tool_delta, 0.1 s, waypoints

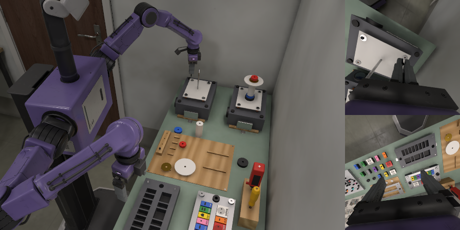R -113 719 502, 0 100 0, 45 0 89, 94. L 119 910 1410, 0 100 0, -1 0 100, 8. Base. Camera 1092, 1 66 75, 100 -1 0

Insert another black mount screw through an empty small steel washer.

R500499500500500499500 L493512515499499499492 B500500500
